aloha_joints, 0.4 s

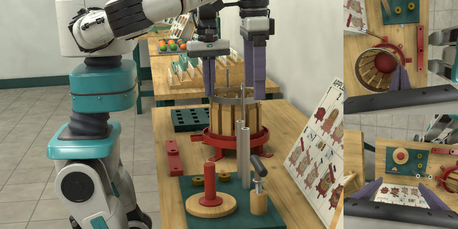R joints 112 67 -97 94 100 -103 27, 450 -400 303, 0 0 -100, -1 100 0, 128. L joints 98 18 -95 109 -83 86 8, 369 21 203, 0 0 -100, -99 -15 0, 3. Torso joints 375. Base. Camera 280 -1539 554, -2 97 -26, 100 1 -5
[1.718, 0.320, -1.651, 1.894, -1.448, 1.495, 0.146, 0.02, 1.961, 1.163, -1.693, 1.632, 1.742, -1.793, 0.470, 1.00, 0.375, 0.000, 0.000, 0.000]

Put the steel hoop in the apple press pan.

[1.695, 0.318, -1.657, 1.863, -1.439, 1.492, 0.114, 0.00, 1.961, 1.164, -1.694, 1.633, 1.742, -1.793, 0.469, 1.00, 0.375, 0.000, 0.000, 0.000]
